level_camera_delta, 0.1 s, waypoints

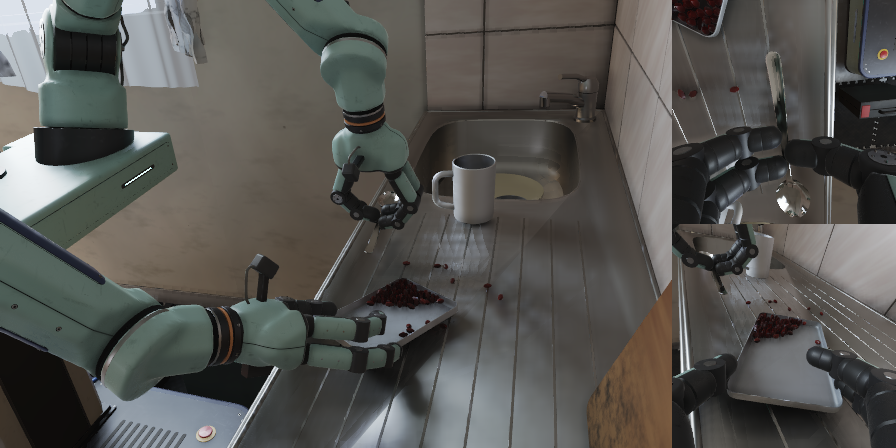R -25 437 554, 72 43 55, 65 -15 -74, 86, tips 0 -60 176, 15 32 176, -15 65 177. L 29 420 792, 7 98 16, -93 1 36, 0, tips 0 12 158, 15 -11 160, -15 -8 160. Camera 469, -5 47 88, 99 11 0

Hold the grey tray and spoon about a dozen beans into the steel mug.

R500500500499500499484t500522498i500500500m500462498 L500500500500500500501t500499499i500501500m500503498
